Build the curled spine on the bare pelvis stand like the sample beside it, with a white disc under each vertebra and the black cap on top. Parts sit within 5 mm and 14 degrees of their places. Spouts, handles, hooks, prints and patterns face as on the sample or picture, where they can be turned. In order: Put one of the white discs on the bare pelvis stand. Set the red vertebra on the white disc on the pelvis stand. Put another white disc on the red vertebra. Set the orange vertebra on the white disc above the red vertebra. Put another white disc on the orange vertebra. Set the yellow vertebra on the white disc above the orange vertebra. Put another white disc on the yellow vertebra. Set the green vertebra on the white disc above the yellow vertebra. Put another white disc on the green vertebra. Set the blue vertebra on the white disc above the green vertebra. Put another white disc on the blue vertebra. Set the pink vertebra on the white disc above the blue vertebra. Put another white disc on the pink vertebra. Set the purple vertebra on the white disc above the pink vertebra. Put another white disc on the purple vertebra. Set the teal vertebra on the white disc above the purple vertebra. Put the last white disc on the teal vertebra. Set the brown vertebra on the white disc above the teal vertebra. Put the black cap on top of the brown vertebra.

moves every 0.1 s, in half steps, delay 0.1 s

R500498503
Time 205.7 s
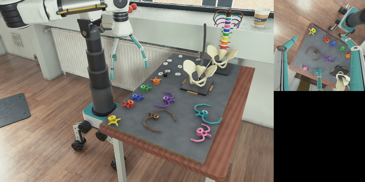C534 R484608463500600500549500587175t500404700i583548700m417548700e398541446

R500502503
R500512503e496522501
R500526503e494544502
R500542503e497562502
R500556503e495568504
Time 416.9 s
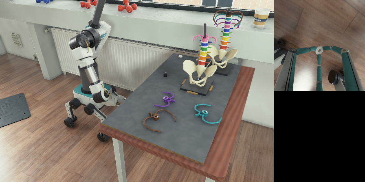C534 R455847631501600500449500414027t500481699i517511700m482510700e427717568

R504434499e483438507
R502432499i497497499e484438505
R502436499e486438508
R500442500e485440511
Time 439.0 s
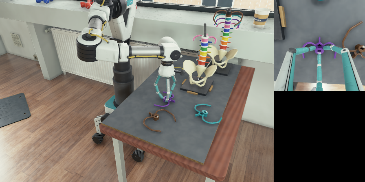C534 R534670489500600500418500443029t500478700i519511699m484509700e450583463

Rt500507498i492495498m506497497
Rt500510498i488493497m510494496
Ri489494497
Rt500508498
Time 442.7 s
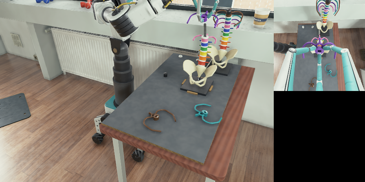C534 R578572515525587544553526419026t500480699i517511699m485509699e488559469

R509516518
R504510512
R500504507
hold
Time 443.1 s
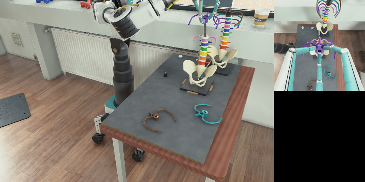C534 R580575517526586544554525420026t500480699i517511699m485509699e489561469

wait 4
R498500504
hold
hold
hold
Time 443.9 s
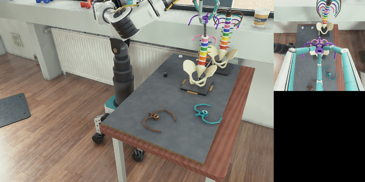C534 R580575517526586544554525420026t500480699i517511699m485509699e489562469

R501500504502496499500
R500502507502494496500i489494496m511496497
R502508509
R503510510
R503510510
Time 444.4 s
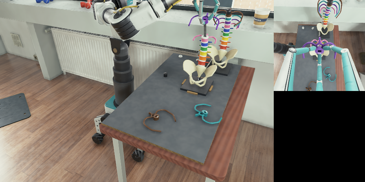C534 R580576518526585546556525421026t500480699i517511699m485510699e489563469

R504510512
R505512514
R505516514
R507522517498500501500
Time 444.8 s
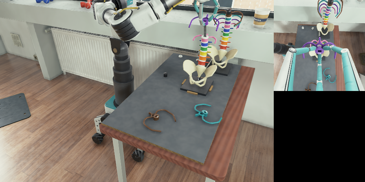C534 R581578519526585546556525421026t500480699i517511699m485510699e489564469

R510528520495500504500e507502502
R513536528488500507500
R516542533484500509500
R516548535480500510500
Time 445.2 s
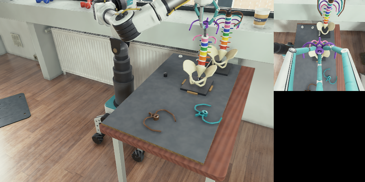C534 R582583522524587543556524421026t500480699i517511699m485510699e490564470

R515548534483500510500
R513542528483500507500
R509534523486500508500
R506524515489500505500
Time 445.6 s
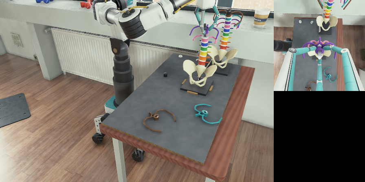C534 R585592526519592534555519419026t500480699i517511699m485510699e496564473

R504516512492500503500
hold
R499502506
hold
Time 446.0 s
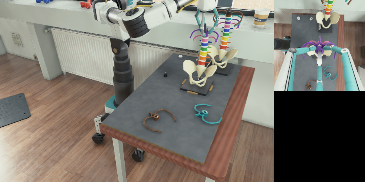C534 R586596528517594529554516418026t500480699i517511699m485510700e499563474

hold
R500498503t500503499i494497498m505497498
R500500503t500501500i500500501m500500501
Rt500499500i501500500m499501500
Rt500498500i501501500m499501500
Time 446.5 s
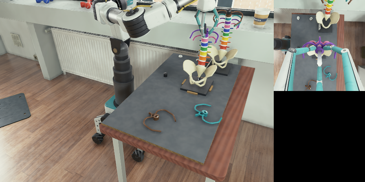C534 R586596528517594529554516418028t500480699i518512700m484510700e499563474

Rt500497500i501501499m499501499
Rt500497500i502501500m498501500
Rt500496500i505502500m493503500
Ri504501500
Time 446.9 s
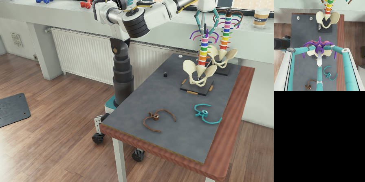C534 R586596528517594529554516418034t500476699i520513699m482511700e499563474

Rt500498500
Rt500499500
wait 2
R497488502
R494476499500502503500
R491466504500508503500
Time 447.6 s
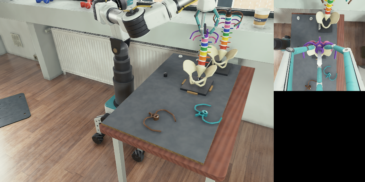C534 R586596528517594529554516418042t500473699i523514699m476514700e499563474

R487464512499514506500
R484468529500522507500
R481470541500528510500
R480478554501536512500
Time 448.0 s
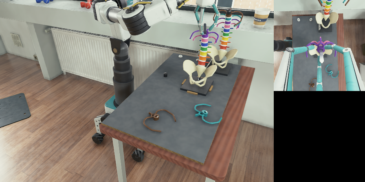C534 R584591529516595528548517414042t500473699i523514699m476514700e499560475

R481484561499542513500
R484490563499546513500
R487496564499546513500
R492504563499546513500
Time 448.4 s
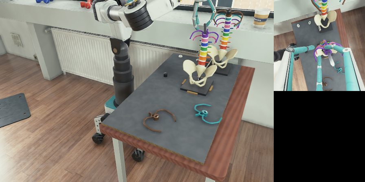C534 R581588538516596525526520406042t500473699i523514699m476514700e502556477

R494510564501546512500
R497516564501548512500
R501522562501548512500
R502528560500548510500e524490519
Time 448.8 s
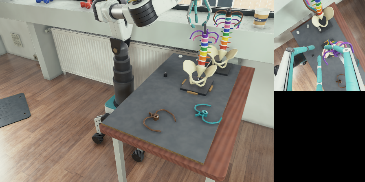C534 R580590548515597521498521402042t500473699i523514699m476514700e507554480

R505532558502546509500
R507536557500546507500
R510540557500548507500
R510544557500548507500
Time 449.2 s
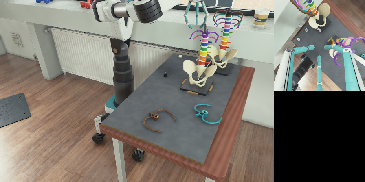C534 R581595557515597517470521407042t500473699i523514699m476514700e512552484

R511546556500548507500
R511550556502548506500
R513552555501548504500
R516554555501548504500
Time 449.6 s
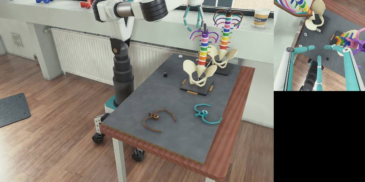C534 R583603566514598513444519419042t500473699i523514699m476514700e518553490

R517554554501548504500
R517556554501548504500
R517558554501548504500
R517558554500548503500
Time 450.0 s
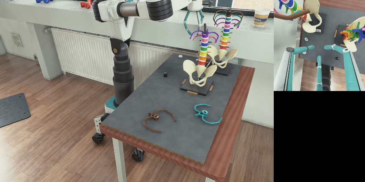C534 R586613574515598509423517438042t500473699i523514699m476514700e525555496

R517560554500548503500
R519560553500548503500
R520560555501548502500
R520560555500548500500
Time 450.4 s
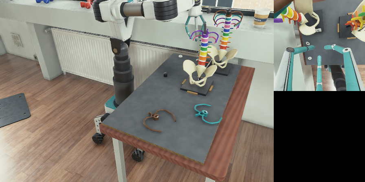C534 R589623583514599505409515462042t500473699i523514699m476514700e531557504

R522562553500548500500
R522564553500548500500
R525564554500548500500
R525564554500548500500
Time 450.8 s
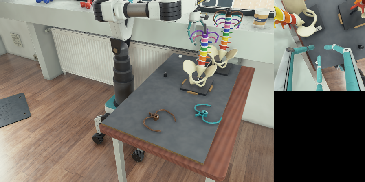C534 R593634591514599501402514489042t500473699i523514699m476514700e538562514

R526566553500548500500
R528566552500548500500
R528568552500548500500
R528566549500544500500
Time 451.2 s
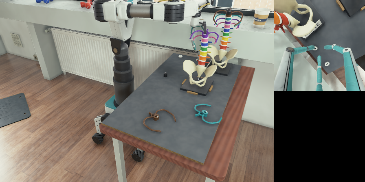C534 R597646600514599497403514518042t500473699i523514699m476514700e543567525

R525564544502540499500
R522560536502534499500
R516554528502526499500
R511544519499518498500
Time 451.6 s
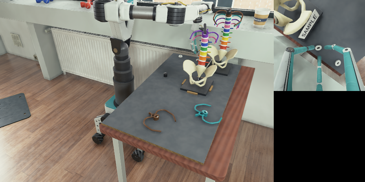C534 R602657607512599494410513541042t500473699i523514699m476514700e546574536

R505532511
R502516506
hold
hold
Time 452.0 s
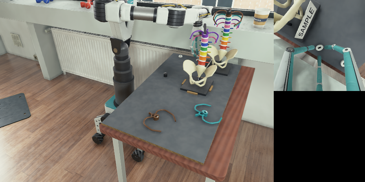C534 R603663609512599493413514548042t500473699i523514699m476514700e547577540

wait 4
R499498498
hold
hold
hold
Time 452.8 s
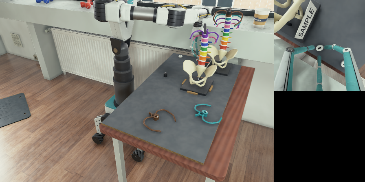C534 R604664609512599493413514548042t500473699i523514699m476514700e547577540

hold
R501506502
R503514500
R503524500
R503530500
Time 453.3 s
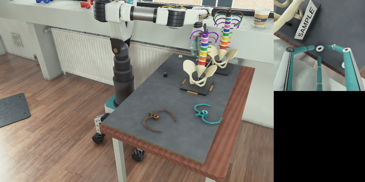C534 R604665609512599493413514548042t500473699i523514699m476514700e547578540

R500528500
R498524501
R498516501
R497512502
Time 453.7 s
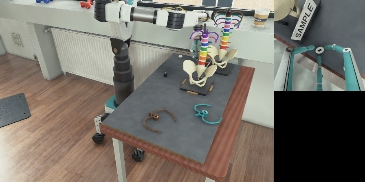C534 R604670609512599493413514548042t500473699i523514699m476514700e546580541

R497506502501500502500
R494502505
R490498507502500503500
R484498509504500505500
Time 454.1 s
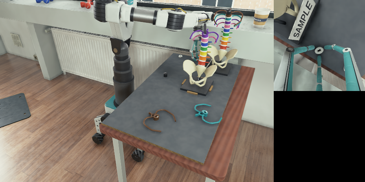C534 R604671609511599494413513548041t500473699i523514699m476513700e546582541

R478498514504500509500
R473500515505500511500
R470500517505500511500
R470500517505500511500
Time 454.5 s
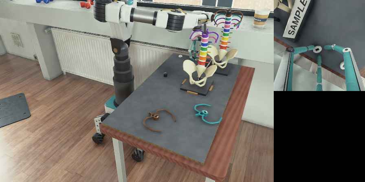C534 R600671611507600496413508548042t500473699i523514699m476514700e546583541

R473500515504500509500
R479500513504500509500
R484500509
R492498506502500503500
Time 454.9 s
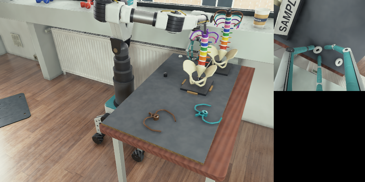C534 R596672614501600499413501548042t500473699i523514699m476514700e546584541

R497498502501498502500
R502498499501494502500
R503498498500486500500
R503498498500476500500
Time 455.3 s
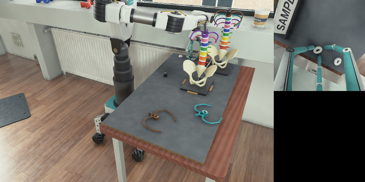C534 R595672614500600500412500547042t500473699i523514699m476514700e546585541

R503496498500468500500
R502498499500462500500
R502498499500460500500
R500498500500462500500
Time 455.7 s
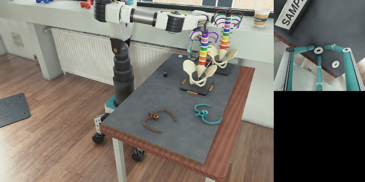C534 R596672613500600500404500530042t500473699i523514699m476514700e546585541

R500498500500468500500
R498500501500476500500
R498500501500482500500
R498500501500488500500
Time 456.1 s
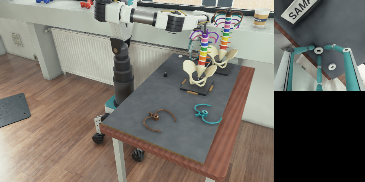C534 R596672613500600500401500512042t500473699i523514699m476514700e546584541

R498500501
hold
hold
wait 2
R501498502499492498500t500504500i497497500m505497500
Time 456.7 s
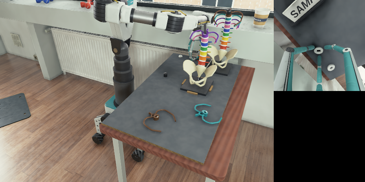C534 R596672613499600500400499508042t500473699i523514699m476514700e546585541

R504498502499486498500
R504500502499486498500t500504500i496498500
R501500502500492500500t500504500i496498500m505497500
Rt500504500i496498500
